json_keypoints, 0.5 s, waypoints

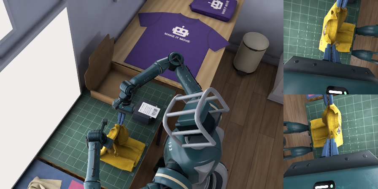R 430 -38 192, -5 44 -90, 99 10 -1, 3. L 435 94 183, -1 -42 -91, -100 2 0, 4. Base. Camera 12 729 1579, 23 -56 -79, -89 -45 6
{"right": {"points": [436.8, -90.8, 300.0, 418.8, -39.5, 192.3, 441.9, -37.1, 192.2]}, "left": {"points": [436.1, 144.6, 291.9, 423.4, 94.0, 183.1, 447.1, 93.5, 183.2]}, "base": [0.0, 0.0, 0.000]}

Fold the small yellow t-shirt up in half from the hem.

{"right": {"points": [423.4, -90.1, 290.4, 404.6, -40.3, 182.3, 426.0, -37.4, 182.1]}, "left": {"points": [423.2, 143.5, 282.7, 409.8, 93.4, 174.0, 431.0, 92.1, 174.0]}, "base": [-0.2, 0.0, 0.000]}
